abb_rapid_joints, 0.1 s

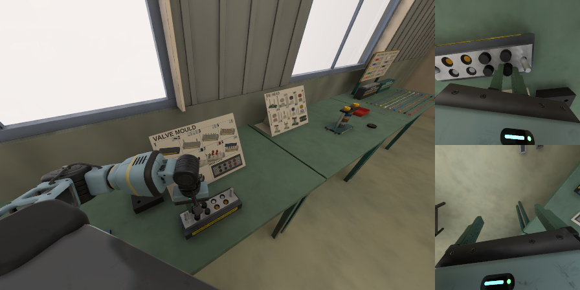R joints 140 75 -91 114 -67 115 -135, 344 -392 402, 0 0 -100, 0 100 0, 110. L joints 69 48 -70 121 66 -95 98, 374 210 76, -1 0 -100, -50 87 1, 18. Torso joints 483. Base. Head 20 38. Camera 139 30 598, 74 27 -61, 34 -94 0
T_ROB_R: MoveAbsJ [140.2,74.6,-91.4,114.3,-67.2,114.6,-135.4], vmax, fine, tool0;
T_ROB_R: g_MoveTo 110.0;
T_ROB_L: MoveAbsJ [69.2,48.4,-69.6,121.3,66.1,-95.5,97.6], vmax, fine, tool0;
T_ROB_L: g_MoveTo 18.2;
Set_torso [483.1];
Set_base [0.0,0.0,0.0];
Set_head [20.1,37.9];

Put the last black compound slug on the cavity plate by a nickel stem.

T_ROB_L: MoveAbsJ [68.6,48.3,-69.9,120.8,65.3,-94.8,97.2], vmax, fine, tool0;
T_ROB_L: g_MoveTo 0.9;
